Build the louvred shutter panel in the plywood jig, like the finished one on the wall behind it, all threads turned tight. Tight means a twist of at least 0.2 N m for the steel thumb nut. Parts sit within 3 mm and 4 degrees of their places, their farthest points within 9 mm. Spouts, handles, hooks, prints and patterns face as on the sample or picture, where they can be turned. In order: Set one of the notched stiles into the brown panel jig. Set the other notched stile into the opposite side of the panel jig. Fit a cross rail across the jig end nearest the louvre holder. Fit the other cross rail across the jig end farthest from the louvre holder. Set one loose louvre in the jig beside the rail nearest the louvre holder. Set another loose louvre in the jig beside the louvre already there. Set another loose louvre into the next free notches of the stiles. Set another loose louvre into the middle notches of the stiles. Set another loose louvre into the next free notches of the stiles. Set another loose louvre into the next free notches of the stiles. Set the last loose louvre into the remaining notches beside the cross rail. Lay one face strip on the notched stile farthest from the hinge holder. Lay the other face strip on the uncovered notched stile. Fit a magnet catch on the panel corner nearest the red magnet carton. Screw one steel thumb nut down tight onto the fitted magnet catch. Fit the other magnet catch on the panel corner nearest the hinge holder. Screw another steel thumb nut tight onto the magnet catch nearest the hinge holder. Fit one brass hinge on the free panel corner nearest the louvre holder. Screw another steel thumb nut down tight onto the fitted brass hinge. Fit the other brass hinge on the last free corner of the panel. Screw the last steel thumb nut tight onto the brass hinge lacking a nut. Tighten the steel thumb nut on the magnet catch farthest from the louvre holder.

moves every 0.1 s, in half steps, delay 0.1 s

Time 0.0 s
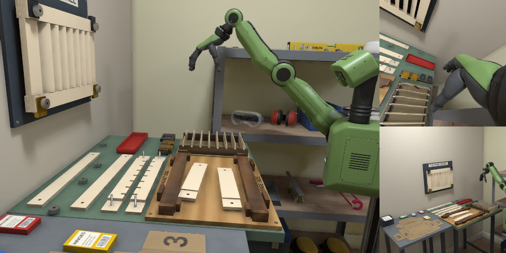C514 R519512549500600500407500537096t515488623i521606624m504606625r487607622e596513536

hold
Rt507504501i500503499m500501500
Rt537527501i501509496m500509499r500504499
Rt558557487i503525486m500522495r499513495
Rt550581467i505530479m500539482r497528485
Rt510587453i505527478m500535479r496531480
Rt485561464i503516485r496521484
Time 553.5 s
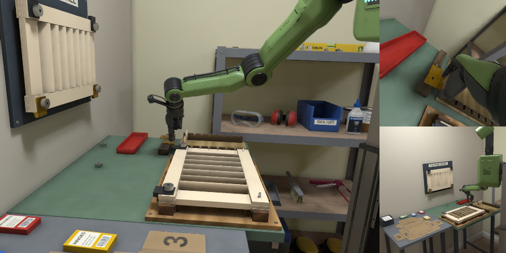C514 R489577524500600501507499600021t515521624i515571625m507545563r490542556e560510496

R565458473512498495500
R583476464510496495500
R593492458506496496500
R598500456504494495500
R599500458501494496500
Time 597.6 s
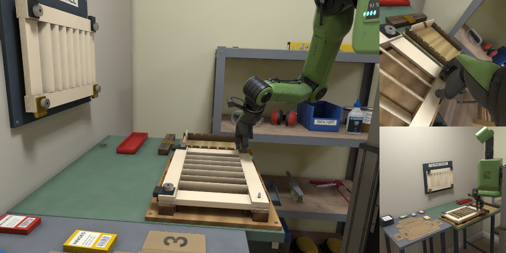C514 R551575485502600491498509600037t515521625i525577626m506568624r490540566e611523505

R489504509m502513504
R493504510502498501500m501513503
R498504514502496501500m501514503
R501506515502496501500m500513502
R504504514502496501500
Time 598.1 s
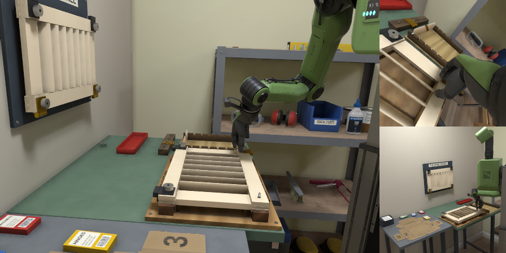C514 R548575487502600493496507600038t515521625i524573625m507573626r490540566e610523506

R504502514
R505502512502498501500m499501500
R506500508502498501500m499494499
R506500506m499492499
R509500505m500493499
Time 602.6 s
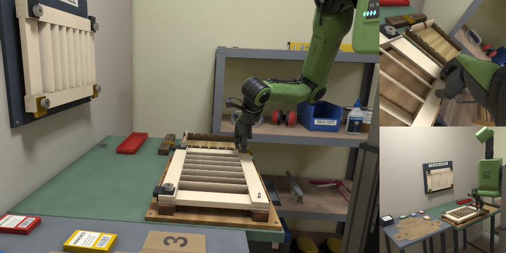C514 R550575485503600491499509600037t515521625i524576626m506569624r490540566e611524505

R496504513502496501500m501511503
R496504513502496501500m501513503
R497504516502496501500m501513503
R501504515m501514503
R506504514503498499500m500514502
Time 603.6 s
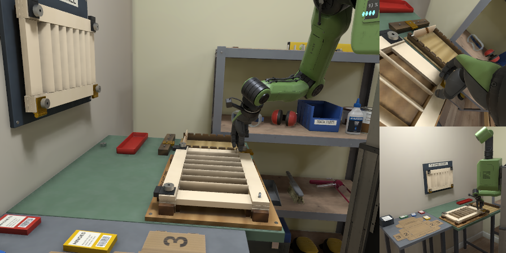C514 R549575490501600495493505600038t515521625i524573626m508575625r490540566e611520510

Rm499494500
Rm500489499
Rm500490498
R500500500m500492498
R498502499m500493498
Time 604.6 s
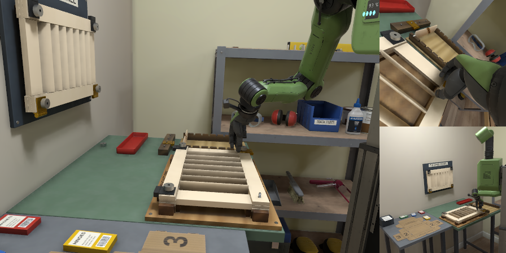C514 R546576489502600494493506600036t515520625i524573626m506570624r490540566e609522508

R524500529506494502500
R534500524m500501500
R534500513
R520500504
hold
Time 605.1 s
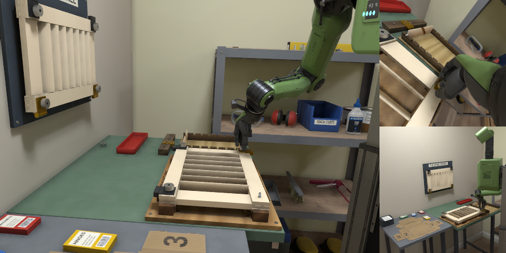C514 R553576495501600497491503600038t515521625i524573626m507573625r490540566e614515514

R500500500
hold
R500502500501500496500t500502500i500498500
R500506500504500489500t500506499i500496499m500498499r500500499
R498508499505494485500t500501500i500498500m500499500r500500501
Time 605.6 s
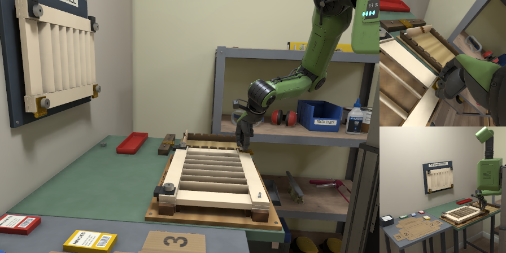C514 R554576495502600498491502600037t515521625i524573626m507573625r490540566e614515514

R496504501502482486500t500504499i500497499m500498499r500500499
R497502501499472489500t499500500i500499500m500499500r500500501
R499500502496468494500t500502500
R500500500497470497500t500505499i499498500m500498500r500500499
R501498498496476499500t500499500i500500501m500500501r499500500
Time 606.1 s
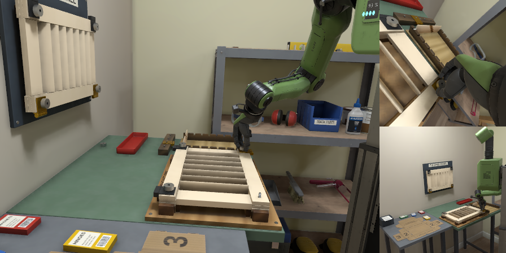C514 R554577495513599500473504596030t515525624i524569625m506571625r490540566e613515515

R501498498498484499500i500501500m500499500r499500500
R500500500498492499500i500501500m500499501r500500501
Rm500499500
hold
hold
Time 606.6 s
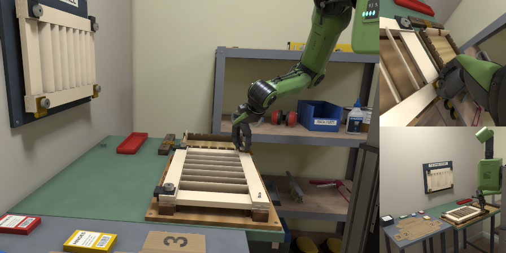C514 R554577495513599500461506592030t515524624i523569625m506569625r490540566e614512518

Rt500504500i500495500m500495500
R500500500500500500500
Rt500504500i500495500m500495500
Rt500499500i500495500m500495500
Ri500495500m500495500
Ri500495500m500495500
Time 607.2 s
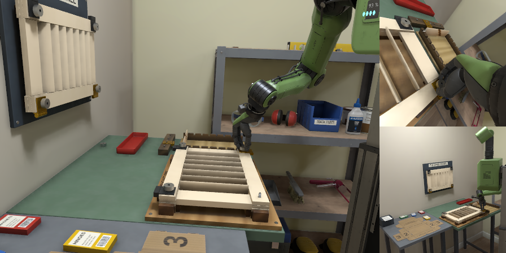C514 R554577495513599500461505592022t515526624i523563626m506563625r490540566e614512518

Rm500500499
Rt501512497i499495498m499495497r500500499
Rt502526492i498489495m499489494r500500497
Rt503532488i498485494m499485493
Rt502524492i498488495m500489495r500500497
Ri498489496r500500497
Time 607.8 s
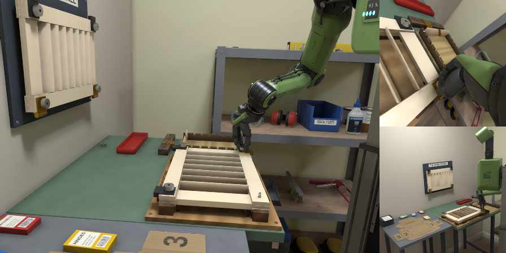C514 R554577495513599500461505592017t516528624i524559625m506560624r490540564e614512518

hold
Rr500500497
hold
Rr500501497
hold
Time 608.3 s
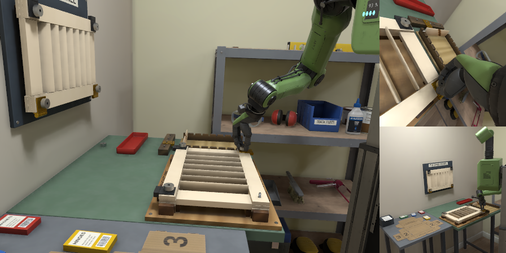C514 R554577495513599500461505592017t516528624i524559625m507560624r490540559e614512518

hold
Rt501523492m499489496r500501498
hold
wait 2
R500500500500504500500
R500500500502514501500
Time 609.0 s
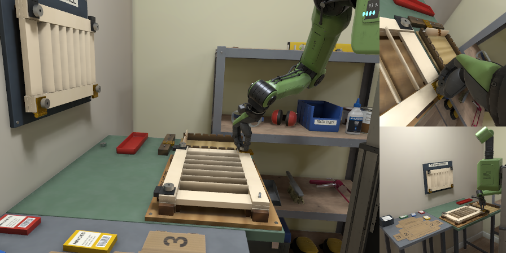C514 R554577495513599500461505592017t516528624i524560625m506560625r490542556e614512518

R501502498504524501500
R501502498504528501500
R503502499503526503500t502525491i498488495m499487494r500501500
R503504499503526505500t504528490i497487495m499485493
R504504499503522505500t506531487i497486494m499483491
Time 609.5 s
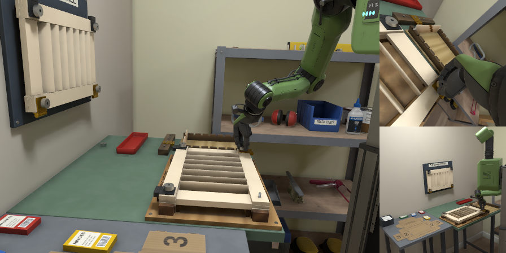C514 R553577495512599500479503598016t512529623i524559625m506561625r490542556e613516513

R504502499501512503500t508532487i497485494m499481491
hold
R502502501500502500500
hold
R503502499499506502500t509533486
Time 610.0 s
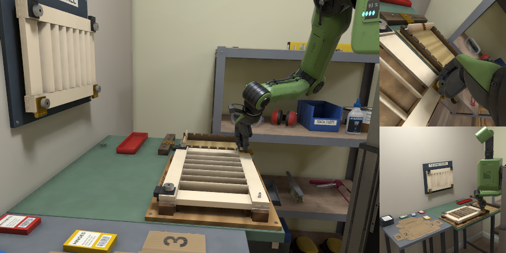C514 R553577495510600500489501599016t511529623i524558624m509562625r490543556e612518512

R504502499499516508500
R504502499500524513500
R506502500502530513500t511532486m496480490
R504502499501526511500
R504504499500514506500
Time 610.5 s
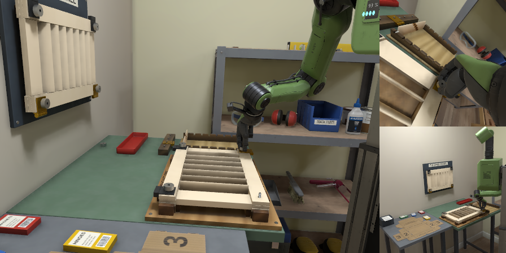C514 R554577495502600500505500600015t512529623i524558625m507562625r490543556e612519510

R502502501i496484493m503485493
hold
hold
R498500499
hold
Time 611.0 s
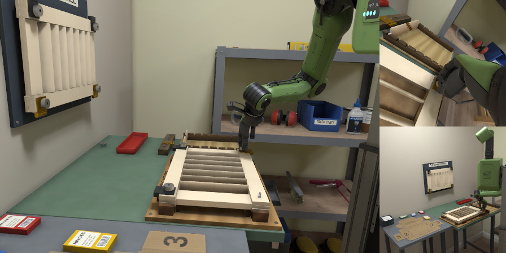C514 R554577495499600500511500599015t515530623i525560625m507559625r490543556e613519510

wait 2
Rt505523492i497487495m499489495
Rt501507499i499496499m500497499
Rt500499500i500501500m500501500
Rt500498500i499502500m500502500
Rt501497500i499503500m500503500
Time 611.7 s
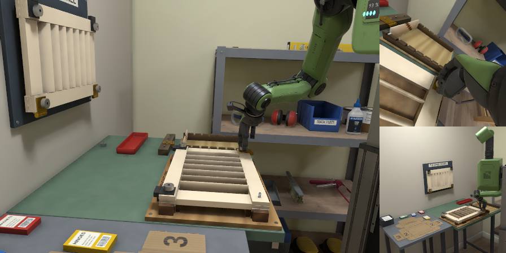C514 R554577495499600500511500599017t515528624i526561626m507560625r490543556e613519510

Rt501496500i500505500m500505500
Rt500495500i500508500m500508500r500498504
Rt500498501i499505500m500508500r500499505
Rm500504500r500499505
Rt500501500m499500500r500499505
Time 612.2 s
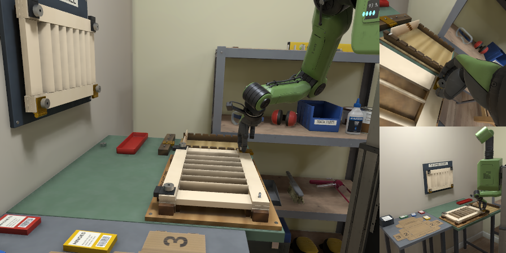C514 R554578495499600500511500599031t515523624i525569625m507569625r490542559e613520510

Rm500499500r500499505
Rm500499500
hold
hold
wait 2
R500500500500498500500
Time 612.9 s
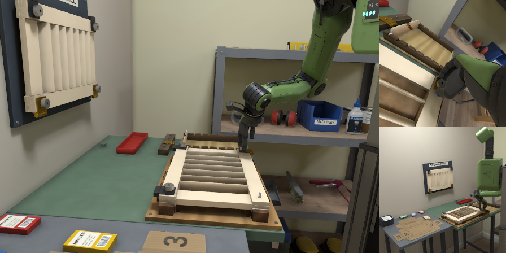C514 R554578495499600500511500599030t515524624i524569625m506570625r490541566e613520510

R500498500501494498500
R498496499499488496500
R498498499499478489500
R498500499499470485500
R498500499498466487500
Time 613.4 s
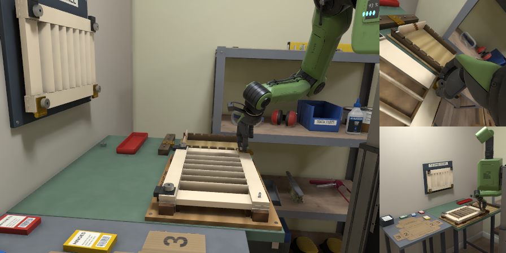C514 R554577495505600500498500600030t515524624i524569625m506570625r490541566e612519511

R497500501497464489500
R497500501497464491500
R498500499496466494500
R501500498496472499500
R500500500496480501500
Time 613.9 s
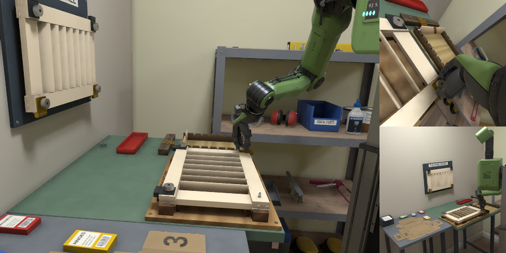C514 R554577495514599500467504594030t515524624i524569625m506570625r490541566e613514515

hold
R501500498500498500500
hold
R500500500500500500500
R500500500t500504500i500495500m500495500
hold
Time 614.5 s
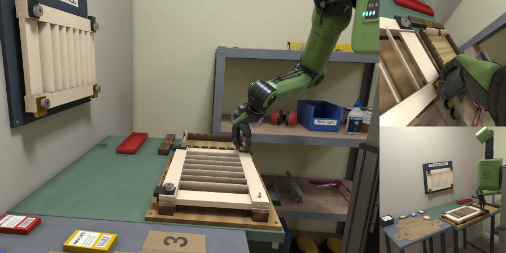C514 R554577495513599500461506592030t515524624i524569625m506570625r490541566e614512518

Ri500494500m500495500
Rt499498500i500494500m500495500
Ri500494500m500495500
Ri500494500m500495500
Rt501507499i499495499m500497499
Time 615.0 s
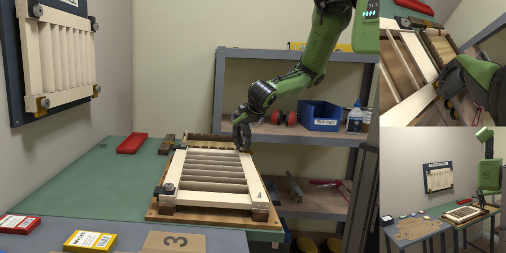C514 R554577495513599500461505592022t515525624i524562626m506562625r490541566e614512518

Rt502521495i498490496m499492496r500500498
Rt503533488i497484493m499486492r500500497
Rt504535486i497482492m499485492
Rt504535486i496480492m499483492r500500497
Rt505531488i496483493m499485493r500500497
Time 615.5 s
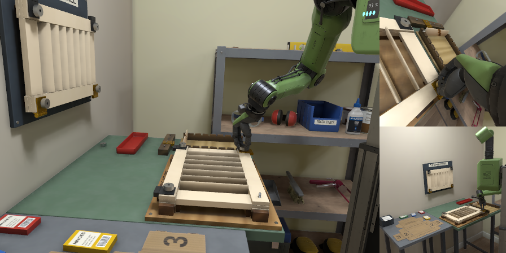C514 R554577495513599500461505592016t514528624i525559625m506560624r490541563e614512518

Rt504525492i496486495m500489496
Rr500501497
Rm501489495
Rr500501497
hold
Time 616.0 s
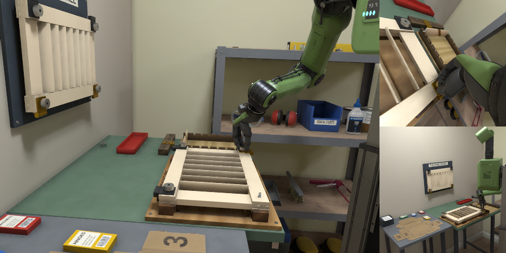C514 R554577495513599500461505592017t514528624i525560626m506560625r490542559e614512518

Rt505529489i496484493m499487493r500501498
Rt505532487i496482492m498485492
Rt506535485i495480492m498484492
Rt505532487i496483493m499486493r500501499
Rt505525491i496486494m501490495
R500500500500502500500t506528489i497483493m501488494
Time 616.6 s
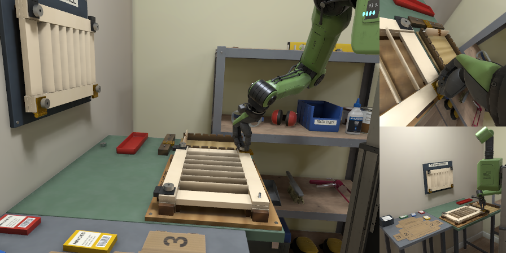C514 R554577495513599500461505592016t514528624i524560626m505559625r490543556e614512518

R501500498502512501500t505526491i496485494m500489495
R499502497504522499500t505526491
R499502497504526499500t505527490m499488495
R501502498504528501500t506531488i498483493m499486493
R502504501503528505500t507533486i497481492m499483491
